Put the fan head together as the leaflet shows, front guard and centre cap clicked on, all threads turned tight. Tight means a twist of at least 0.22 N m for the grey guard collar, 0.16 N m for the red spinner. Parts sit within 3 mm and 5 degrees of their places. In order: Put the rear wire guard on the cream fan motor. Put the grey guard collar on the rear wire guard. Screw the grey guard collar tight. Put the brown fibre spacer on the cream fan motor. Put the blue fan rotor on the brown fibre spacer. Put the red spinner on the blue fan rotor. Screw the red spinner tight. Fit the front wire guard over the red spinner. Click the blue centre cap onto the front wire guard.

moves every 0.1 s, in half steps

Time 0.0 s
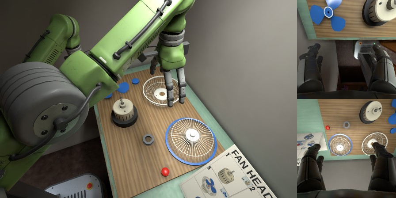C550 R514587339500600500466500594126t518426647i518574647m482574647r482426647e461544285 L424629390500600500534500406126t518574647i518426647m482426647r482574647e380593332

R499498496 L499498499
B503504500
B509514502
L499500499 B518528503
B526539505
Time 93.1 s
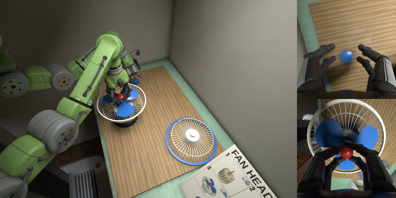C550 R467635368501600500588499547008t519488646i518513646m482512646r482491646e434596302 L481659437544590504509500400058t519537647i518463647m482463647r482537646e401615379

R499502496500542500500i502488495m502489495r502509496
Ri502488495m502489496r502509496
Ri502488495m502489496r502509497
Ri502488495m502489496r502509497
Rt499506498i501491496m501491497r501507497
Rt500502499i500497499m500497499r500502499
R499500496t500499500i500501500m500501500r500499500
R500496497t500499500i500501500m500501500r500499500
R500494497500496500500t500498500i500501500m500502500r500498500
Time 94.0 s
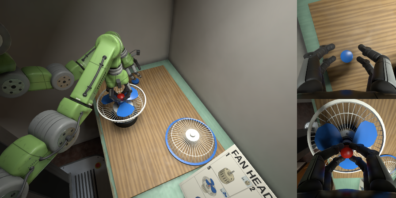C550 R467635368500600500593500536012t519487646i518514646m482514646r482489646e434597302 L481659437544590504509500400058t519537647i518463647m482463647r482537646e401615379

R500494497500478500500t500498500i500502500m500502500r500498500
R499494499500454500500t500496500i500504500m500504500r500496500
R499496499500424500500m500503500
R497496497500400500500r500497499
R499498496500388500500t499500500i500500499e499472493 Le501502501
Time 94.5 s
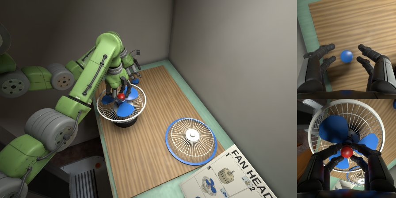C550 R468634368501600500557500582020t519482646i518518646m482518646r482485646e434594302 L481659436544590504509500400058t519537647i518463647m482463647r482537646e401615379

R500498497500386500500t500501500
R500500497500386500500t499500500i500501500r500497500
R499500499500386500500t500499500i500501501m500501500r500497501
R499498499500386500500e500496500
R499498499500388500500e501504501
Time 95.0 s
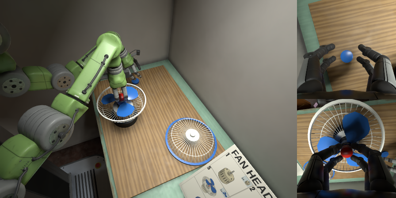C550 R468634368500600500470500595021t518482646i518519646m482519646r482482646e434589301 L481659437544590504509500400058t519537647i518463647m482463647r482537646e401616379

R499500496500386500500t500499500e501504501
R500498497500386500500e500498500
R499498496500386500500e500500500
R497498497500386500500e500502503
R499500499500386500500
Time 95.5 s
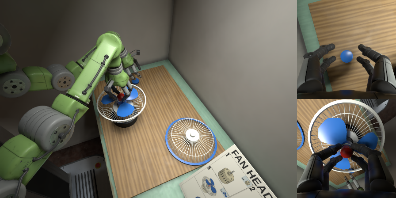C550 R467634368500600500401500516022t518481646i518519647m482519646r482481647e434590301 L481659437544590504509500400058t519537647i518463647m482463647r482537646e401616379

R499500499500386500500e501500501 Le501498501
R500498497501386499500e500502500
R499498496501386499500e500502500
R499498496500386500500e500498500
R499498499499386499500e500502503
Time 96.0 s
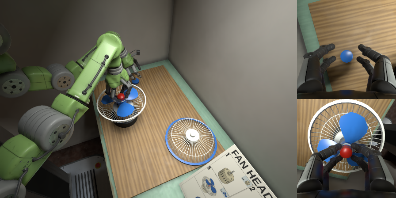C550 R468634368500600500434500425022t518481646i518519647m482519646r482481647e434590301 L481659436544590504509500400058t519537647i518463647m482463647r482537646e401616379

R499498499500386500500e500504503
R499498499500386500500e500502500
R500498497500386500500e499500499
R500498497501386499500e499498499
R497500497500386500500e499500499
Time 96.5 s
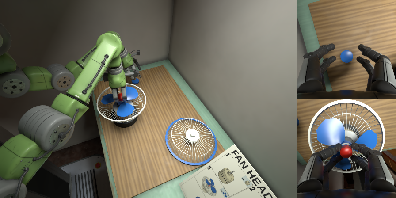C550 R468634368500600500518500402022t518481646i518519647m482519646r482481647e434590301 L481659437544590504509500400058t519537647i518463647m482463647r482537646e401616379

R497498497500390500500t500502500i500497500m500498500r500503500e500500500
R499500499500410500500t500504500i500495500m500496500r500505500
R500498497500434500500i500495500m500496500r500505500e501506501 Le501498501
R500498497500462500500t500504500i500495500m500496500r500505500
Rt500504501i500499500m500496501r500501500
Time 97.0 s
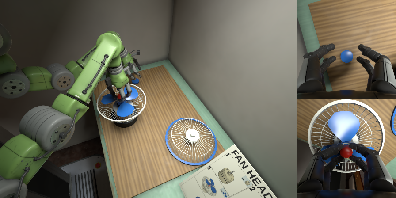C550 R468634368500600500577500437014t518485646i518515647m482515646r482485647e434590301 L481659437544590504509500400058t519537647i518463647m482463647r482537646e401616379

Rt500504500m500495500
R499500496500504500500t500505500m500501500r500499500
R499500496500524500500t500506499m500501499
R499500496500548500500t500503499i500496499m500496499r500503499
R499500496500578500500t500506497i500491497m500490497r500509497
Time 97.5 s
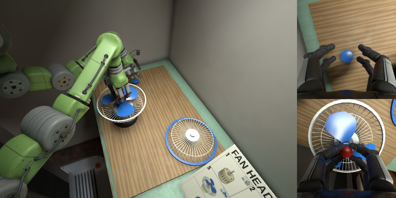C550 R467634368500600500563500422011t519487647i518514647m482514647r482485647e434591301 L481659437544590504509500400058t519537647i518463647m482463647r482537646e401616379

R499500496500600500500t500509496i500486495m500485495r500513495
R499498496500612500500t500510495i500486494m500485494r500514494e501512501
R499498496501614499500m500487495e500502500
R499498499501614499500i500489495r500512495
R499498499500614500500e504504504
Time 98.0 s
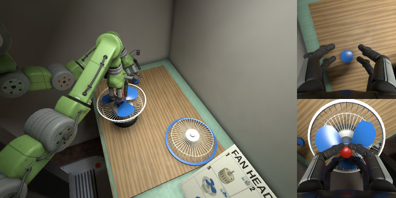C550 R467634368500600500479500402007t519488646i518511646m482511646r482488646e434594302 L481659437544590504509500400058t519537647i518463647m482463647r482537646e401615379

R500498497500614500500e503498503
R500498497500614500500e501494501
R500498497500614500500e501496501
R499498496500614500500e501498501
R499498496500614500500e501500501
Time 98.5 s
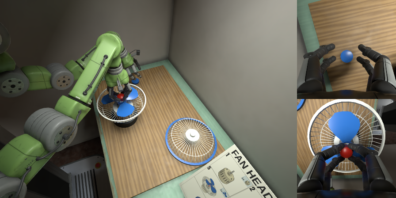C550 R467634368500600500406500465007t519488646i518512646m482511646r482488646e434594302 L481659437544590504509500400058t519537647i518463647m482463647r482537646e401615379

R499498496500614500500e503502503
R499498496500614500500e503500503
R499498496500616500500e501498501
R499498496500616500500e501500501
R499498496500614500500e501500501
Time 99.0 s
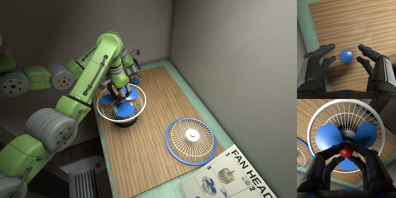C550 R468635368500600500427500568007t519489646i518512646m482511646r482488646e434594302 L481659437544590504509500400058t519537647i518463647m482463647r482537646e401615379

R499498496500614500500e503500503
R499498496500614500500e501498501
R499498496500614500500e501498501
R499498496500614500500t499508497m500487494e501498501
R499498496500614500500e501500501
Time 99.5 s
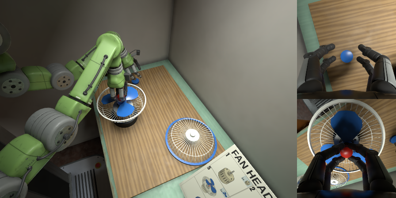C550 R468635368500600500508500600007t519489646i518512646m482511647r482488646e434594302 L481659437544590504509500400058t519537647i518463647m482463647r482537646e401615379

R499498496500614500500e501500501
R499498496500614500500e500502500
R499498496501612499500
R499498496501592499500
R499498496501568501500t499506498i500492497m500490496r500508497
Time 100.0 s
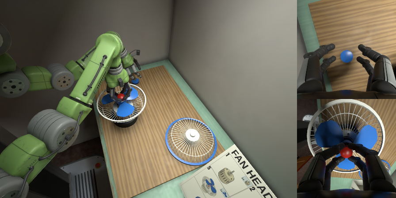C550 R468635368501600500589500546007t519488646i518512646m482511646r482488646e434596302 L481659437544590504509500400058t519537647i518463647m482463647r482537646e401615379

R499496496501536501500t500502499i500497499m500497499r500503499
R499496496500514500500t500499500i500501500m500501500r500499500
Rt500499500i500501500m500501500r500499500
R497496497t500498500i500502500m500501500r500498500
Rt500498500i500502500m500502500r500498500
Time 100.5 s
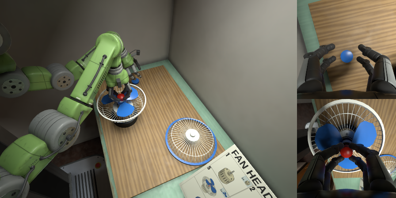C550 R468634368500600500593500536012t519486647i518514646m482514647r482486646e435597303 L481659437544590504509500400058t519537647i518463647m482463647r482537646e401615379

Rt500495500i500505500m500506500r500495500
Rt499495500i500506500m500506499r500494500
Ri500507500m500506499
R500500497500486500500m500502500r500498500
R500500497500464500500i500501500
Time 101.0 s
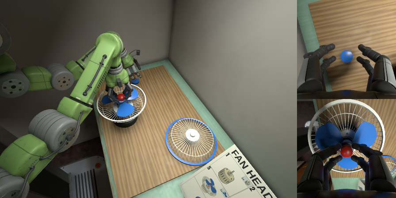C550 R468634368500600500592500539024t518481647i518521646m482520646r482480646e435597303 L481659436544590504509500400058t519537647i518463647m482463647r482537646e401615379

R499500496500434500500i500498500r500501500
R497500497500408500500m500499500
R497500497500392500500e497476494 Le501502501
R499498499500386500500
R500498497500386500500
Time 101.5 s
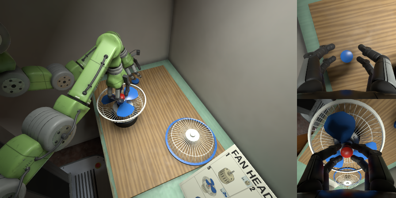C550 R468634368500600500528500596022t518481647i518519646m482519647r482481646e434592301 L481659437544590504509500400058t519537647i518463647m482463647r482537646e401615379

R500500497500386500500
R499498496500386500500
R497498497500386500500e499494499
R497498497500388500500e500504500
R499500499500388500500e501506501
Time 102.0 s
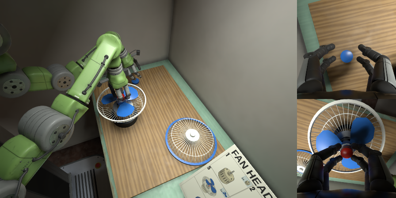C550 R467634368500600500434500575022t518481647i518519646m482519647r482481646e434590301 L481659437544590504509500400058t519537647i518463647m482463647r482537646e401616379

R500498497500386500500e501500501
R500498497500386500500e501500501
R500498497500386500500e500500500
R499498499500386500500e500498500
R497498497500386500500e500498500
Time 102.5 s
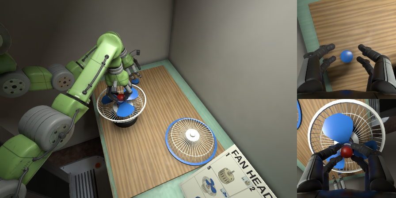C550 R468634368500600500400500494022t518481647i518519646m482519647r482481646e434590301 L481659437544590504509500400058t519537647i518463647m482463647r482537646e401616379

R497498497500386500500e500502500
R500500497501386499500e500504500
R500498497501386499500e500502500
R500498497500386500500e500500500
R497498497500386500500e499498501
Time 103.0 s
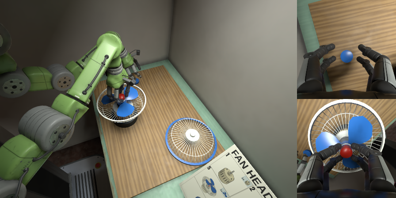C550 R468634368500600500461500408022t518481647i518519646m482519647r482481646e434590301 L481659436544590504509500400058t519537647i518463647m482463647r482537646e401616379

R499500499500386500500e500498500
R499500499500386500500e500500500
R500498497500386500500e500504500
R499498496501386499500t500501500e500504500
R499498496501400499500t500505500i500496500m500495500r500504500e499502499
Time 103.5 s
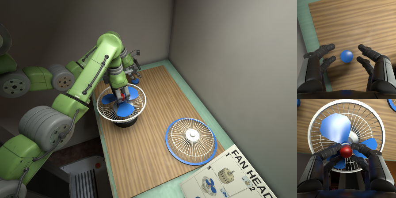C550 R468634368500600500556500417022t518481647i518519646m482519647r482481646e434590301 L481659437544590504509500400058t519537647i518463647m482463647r482537646e401616379

R497498497500422500500
R499498499500452500500t500505500i500496500m500495500r500504500
R499500499500478500500t500499500i500496500m500495500r500504500
Ri500496500m500495500r500504500
Rt500498500i500499500m500501500r500499500
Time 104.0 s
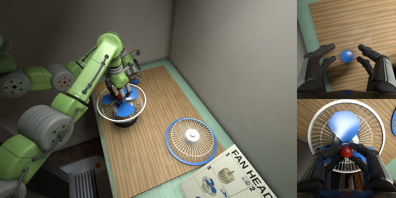C550 R468634368500600500578500438015t518484647i518514647m482513647r482485647e434589301 L481659436544590504509500400058t519537647i518463647m482463647r482537646e401616379

R499498496500516500500t500506498i500496498m500495498r500505498
R497498497500536500500t500510497i500491496m500490496r500510496
R499498499500566500500
R500498497500592500500m500492497r500507497
R499498496500608500500i500491496m500492496r500507497
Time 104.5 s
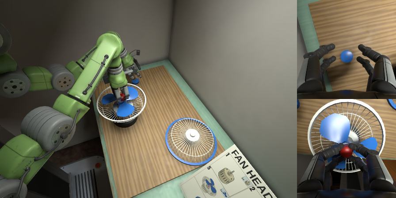C550 R467635368500600500537500407010t519487646i518513646m482511646r482488646e434591301 L481659437544590504509500400058t519537647i518463647m482463647r482537646e401616379

R499498496501614499500t500508497m500490496r500509496
R500498497501614499500i500490496m500489495r500511495e503510503
R500498497500614500500t499509496i500489496e501500501
R500498497500614500500e503496503
R500498497500614500500e501500501
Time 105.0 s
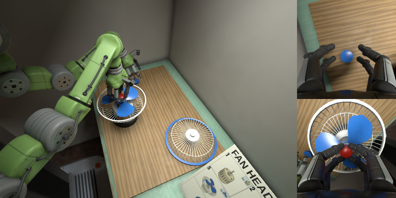C550 R467635368500600500441500419008t519488646i518512645m482511646r482488645e434594302 L481659437544590504509500400058t519537647i518463647m482463647r482537646e401616379

R500498497500614500500e501498501
R500498497500614500500e503498503
R499498496500614500500e501500501
R499498496500614500500e500500500
R499498496500614500500e500500500
